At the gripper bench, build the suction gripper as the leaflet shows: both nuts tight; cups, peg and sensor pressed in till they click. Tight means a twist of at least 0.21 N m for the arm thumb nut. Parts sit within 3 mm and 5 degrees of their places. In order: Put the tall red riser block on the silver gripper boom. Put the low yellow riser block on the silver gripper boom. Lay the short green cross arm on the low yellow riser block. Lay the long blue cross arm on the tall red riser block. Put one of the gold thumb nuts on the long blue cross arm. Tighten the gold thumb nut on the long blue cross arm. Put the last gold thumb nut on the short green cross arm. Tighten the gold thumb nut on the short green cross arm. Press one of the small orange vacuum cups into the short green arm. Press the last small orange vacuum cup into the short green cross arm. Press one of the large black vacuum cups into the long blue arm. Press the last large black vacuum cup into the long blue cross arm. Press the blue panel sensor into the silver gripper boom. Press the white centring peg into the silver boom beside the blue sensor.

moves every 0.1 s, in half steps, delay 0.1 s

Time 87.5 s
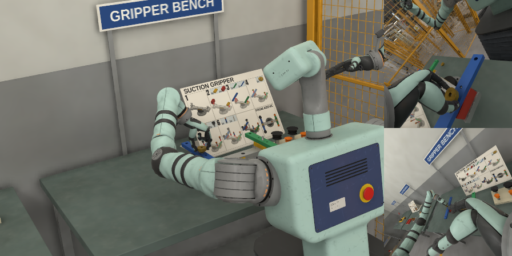C521 R607609635424512436443534575081t513490603i518589604m503589605e681663626 L497673655499600498401499484017t513480604i512439606m506462553e472654587

Lt500504500i500498500
Lt500509500i501492499m500501504
Lm500500505
Lt500506500i501495500m500500505
Li500499500m500500505
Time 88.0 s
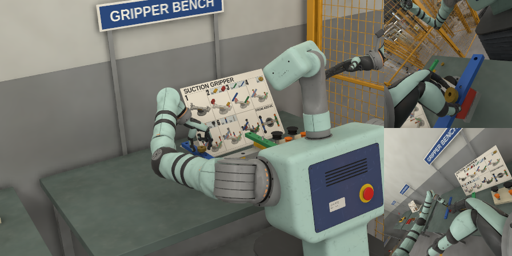C521 R606609635424512436443534575081t513490603i518589604m503589605e681663626 L497673655499600498401499484027t513487604i512432605m506463556e472654587

hold
Lm500501503
Lm500501502
hold
L499496498500490500500
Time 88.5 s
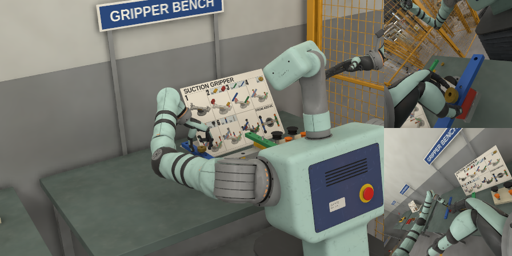C521 R607609635424512436443534575081t513490603i518589604m503589605e681663626 L497673655499600498401499484030t513490604i512431605m506463562e472654587

L499496498500474500500
L498498496501448502500
L500498496501420502500
L499496494503406501500
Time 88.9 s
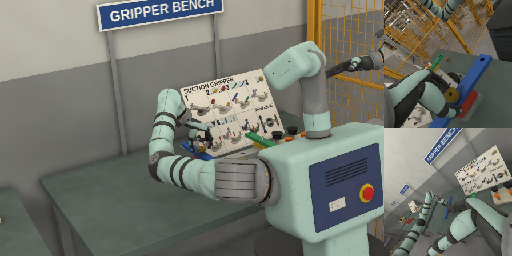C521 R607609635424512436443534575081t513490603i518589604m503589605e681663626 L497673655498600498411498455030t513490604i512431605m506464562e466659581

L500496496503402501500e470520462
L501498497501400502500
L501498497501400502500
L499498498503402501500e494480501
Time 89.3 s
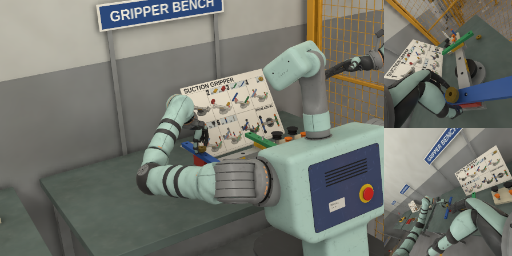C521 R606609635424512436443534575081t513490603i518589604m503589605e681663626 L497673655498600498467497406030t513490604i512431605m506464562e460659574

L499496498502402499500
L501496497500400500500
L501496497501398502500
L501496497501400502500
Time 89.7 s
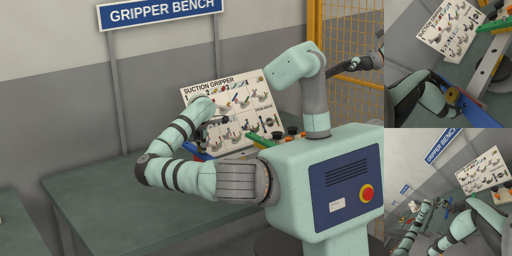C521 R606609635424512436443534575081t513490603i518589604m503589605e681663626 L497673655500600498533498406030t513490604i512431605m506464562e461653578

L498496496501400502500
L501496497499400503500e560398547
L501496497499400503500e578372544
L502492495501426502500e570394528
